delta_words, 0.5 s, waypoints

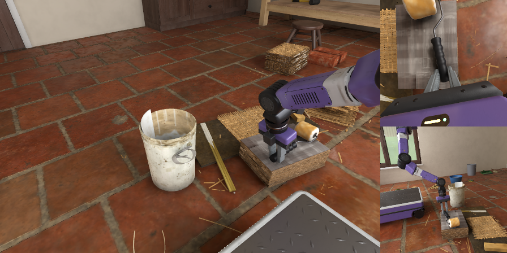R 281 570 615, 21 97 15, 57 0 -82, 25. Camera 671, -2 58 82, 100 4 0

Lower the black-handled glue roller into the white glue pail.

R left 27 up 67 near 10 tipnear 3 ccw 3 tipleft 3 close 25
